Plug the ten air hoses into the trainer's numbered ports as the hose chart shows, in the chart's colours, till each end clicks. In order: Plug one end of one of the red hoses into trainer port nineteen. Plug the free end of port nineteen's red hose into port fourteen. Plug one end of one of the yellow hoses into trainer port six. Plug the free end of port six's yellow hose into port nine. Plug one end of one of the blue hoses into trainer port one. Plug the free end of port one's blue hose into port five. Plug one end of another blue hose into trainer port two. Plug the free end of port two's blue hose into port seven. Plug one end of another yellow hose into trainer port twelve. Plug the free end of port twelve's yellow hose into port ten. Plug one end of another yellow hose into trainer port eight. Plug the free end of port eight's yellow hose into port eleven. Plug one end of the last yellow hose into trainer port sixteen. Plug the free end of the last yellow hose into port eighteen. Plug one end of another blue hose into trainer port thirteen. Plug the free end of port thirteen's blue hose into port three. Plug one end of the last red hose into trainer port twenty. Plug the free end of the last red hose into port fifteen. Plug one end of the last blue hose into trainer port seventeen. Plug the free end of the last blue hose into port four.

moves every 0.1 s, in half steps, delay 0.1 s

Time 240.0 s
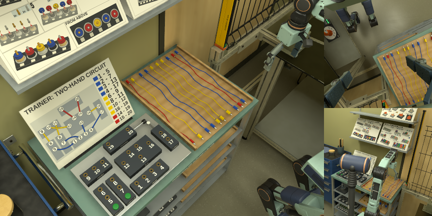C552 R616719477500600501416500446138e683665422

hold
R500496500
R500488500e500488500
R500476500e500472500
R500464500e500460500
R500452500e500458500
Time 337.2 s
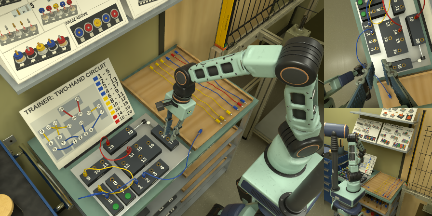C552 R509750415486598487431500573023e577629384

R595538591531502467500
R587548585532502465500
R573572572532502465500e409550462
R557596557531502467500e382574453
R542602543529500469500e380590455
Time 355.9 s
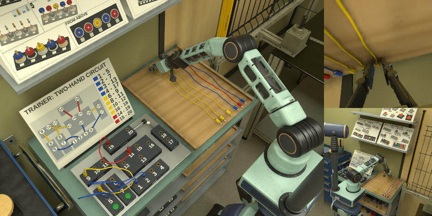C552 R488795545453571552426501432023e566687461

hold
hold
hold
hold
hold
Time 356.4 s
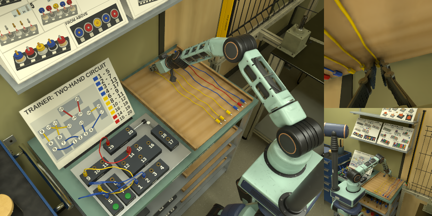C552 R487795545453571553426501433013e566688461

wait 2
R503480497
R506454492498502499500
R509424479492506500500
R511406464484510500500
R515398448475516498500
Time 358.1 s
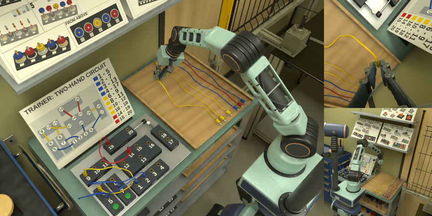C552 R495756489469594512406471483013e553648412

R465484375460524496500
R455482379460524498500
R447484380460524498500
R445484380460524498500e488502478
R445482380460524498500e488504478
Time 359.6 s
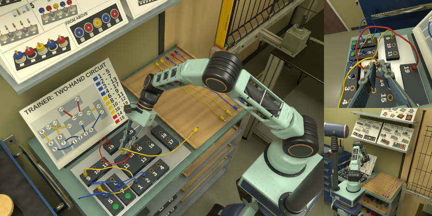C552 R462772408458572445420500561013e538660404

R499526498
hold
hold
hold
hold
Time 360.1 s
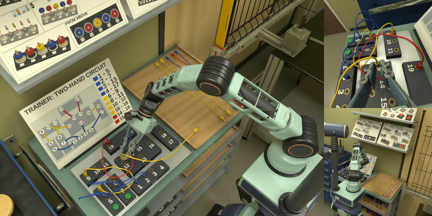C552 R462779407457572445421499562013e536664405

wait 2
R500502500498500499500
R501508498494502500500
R501510498494504502500
R500510500
R500510500
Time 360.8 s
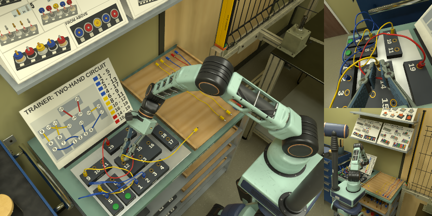C552 R462780406456570444422501563013e535665406

R500512500
R500512500
R500510500
R500510500
R501512502
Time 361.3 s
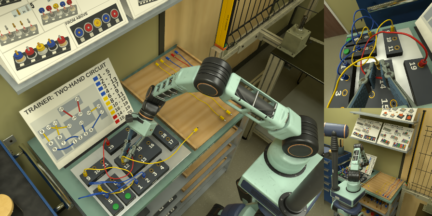C552 R462783406456570444422501563013e534667407

R501512502
R501514502
R500516500
R500518500
R501520502
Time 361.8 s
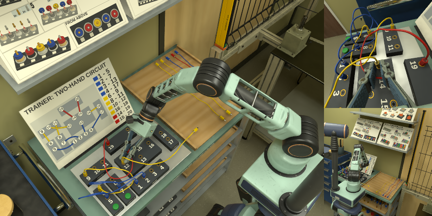C552 R462785406455570444422501563013e534669408

R501522502
R500526500
R500530500
R500530500
R498502501500500500500
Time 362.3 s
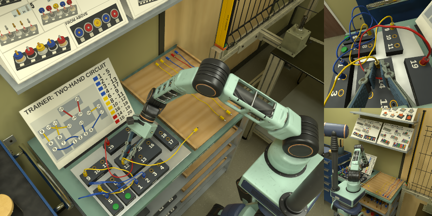C552 R462787406454569444422500563013e533670409

R498502501501500498500
hold
hold
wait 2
R500500500500500500500
hold
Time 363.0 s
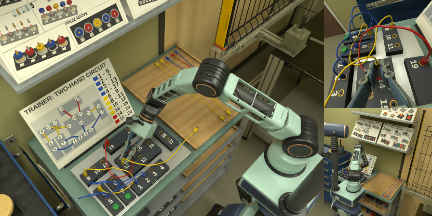C552 R462787406455570444422500563013e533669408

hold
hold
R500500500498500501510
hold
hold
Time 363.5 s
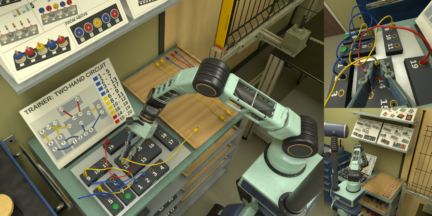C552 R462786406455570445423500563016e534669408

hold
R499504504
hold
hold
R507484511501500496500
R514462521
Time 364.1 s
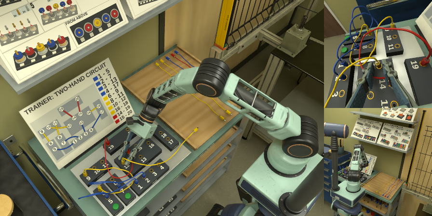C552 R462786406455570444422500563023e534669408

R523438533506502490500
R531420539512504484500
R534402541519504478500
R534394541524506473500e546432438
R537394538527508468500e544442432
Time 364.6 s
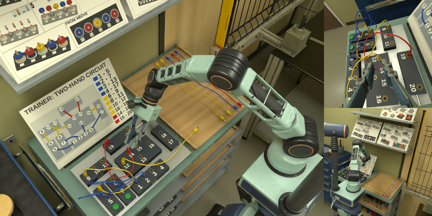C552 R470766416463581454425504566023e542655403

R547402535529508468500e543452437
R573442541529508468500
R597484547529510468500
R612512549527510468500
R614520548525508469500
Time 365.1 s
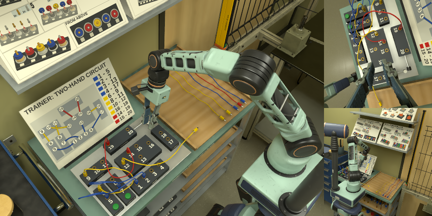C552 R489750427486597480433506574023e554642388

R617524550525506469500
R614526548527506470500
R611536545527508468500e488510462
R603550543527508468500
R581574539529508468500
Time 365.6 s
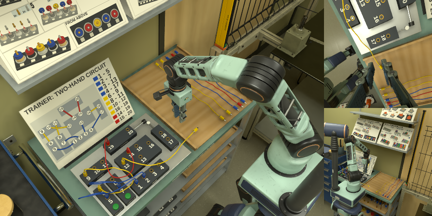C552 R519758439512599502441505580023e557640380

R563594533529508468500
R546598525526508472500
R537588521521506478500
R529566515516504483500
R519544509510502489500
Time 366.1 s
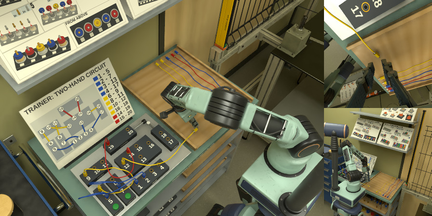C552 R533781447537590521447502585023e538659372

R509522504505502495500
hold
hold
hold
R499504498502492499500
R499508498501486498500
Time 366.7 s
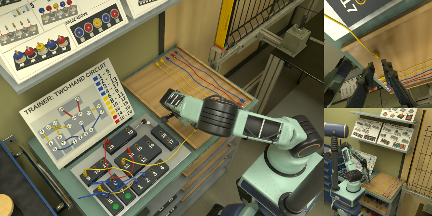C552 R535785448541588524449501586023e534666370

R501512496503478497500
R501514498505474497500
R501514496505472497500
R499514496503472497500
R499518496503476497500
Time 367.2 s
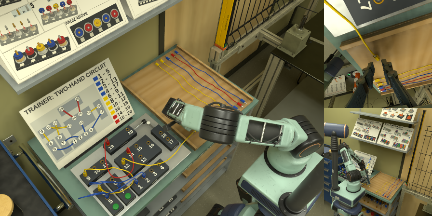C552 R535788447538586533435500576023e535667365

R501520496503484497500
R499522498501492498500
R501524502
R501516502
hold
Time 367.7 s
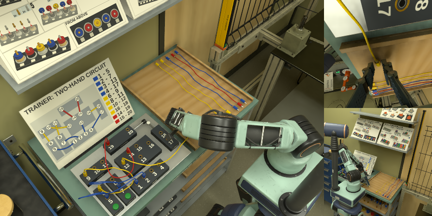C552 R535793446534585541423500564023e533671362

hold
R500500500500500500477
hold
hold
hold
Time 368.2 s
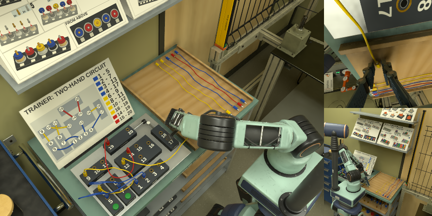C552 R535795446534585541423500564016e533671362

hold
hold
hold
hold
R497478497
R492452494499500502500
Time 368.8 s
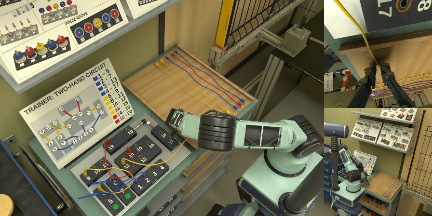C552 R535794446534585541423500564013e533671362

R482426488495500505500
R473410484490500509500
R457400480483502515500
R444400478478502518500
R426412470473502522500
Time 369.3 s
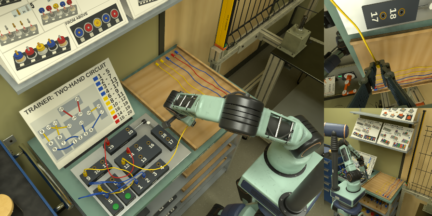C552 R528772442525591532424498565013e546653363

R409426462470502527500
R395448456470502527500
R390466451472502526500
R387478449472504526500e489504530
R385480448472502526500
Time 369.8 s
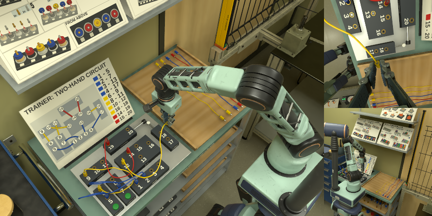C552 R502756431504600507425498567013e556642375

R383480448472502526500
R382480447472502528500
R383480448472502528500
R385480448470502529500
R385482448470504529500
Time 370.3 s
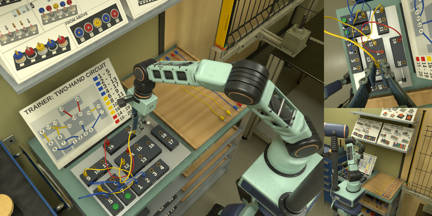C552 R471750417481597483427498568013e550645382

R385488448472504528500
R389512449470502529500e459544534
R396542453469502531500e453554540
R414574463470504529500e452562546
R435594472476504525500e453570548
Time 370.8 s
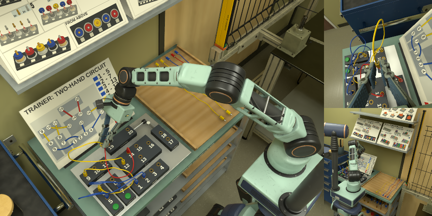C552 R442754404458581459429499570013e540656391

R456600481482504519500
R470594487489502511500
R481572493495502505500
R491552496
R498526499
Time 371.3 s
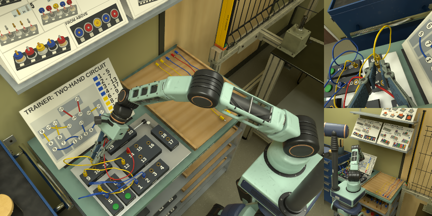C552 R433777400449571451430499571013e530673401

R500510500
hold
hold
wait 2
R499504498498500501500
R501508496497500503500
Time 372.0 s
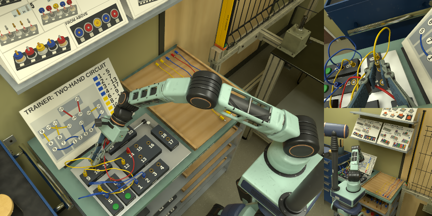C552 R433779400449571451430499571013e529675401

R501512498
R500512500498500501500
R500512500
R500512500
R500510500
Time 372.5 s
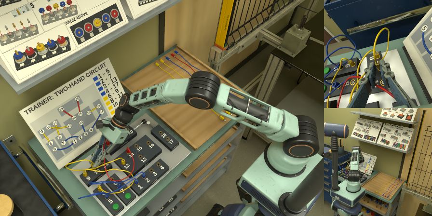C552 R433782399448569450430500571013e528677403

R500510500
R500510500
R500512500
R500514500
R500516500
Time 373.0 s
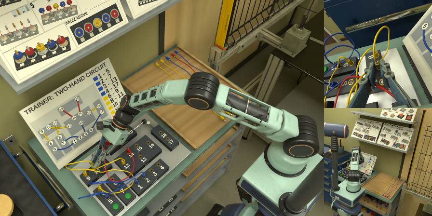C552 R432784399448569450430499571013e528679403

R500518500
R502520499
R500522500
R500526500
R499528498
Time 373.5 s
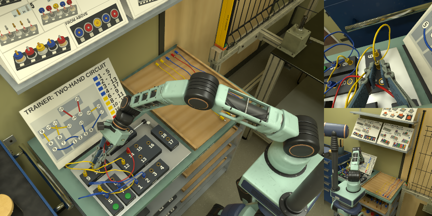C552 R432785399448568449430499571013e527680404

R499530498
R502530499
R500534500e491518490
R496504501500500500500
R498504499503500497500
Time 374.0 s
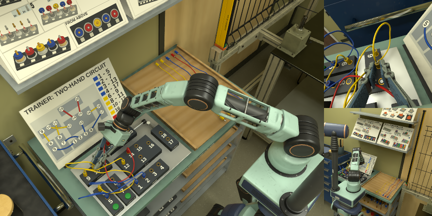C552 R433786399447567448430499571013e527682405

hold
hold
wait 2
R500502500500500500500
hold
hold
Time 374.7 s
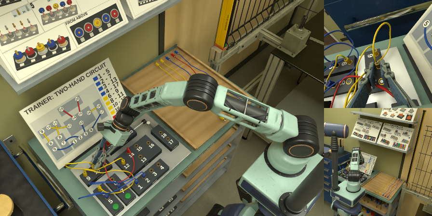C552 R432786399448568449430499571013e527681404

hold
hold
R500500500500500500510
hold
hold
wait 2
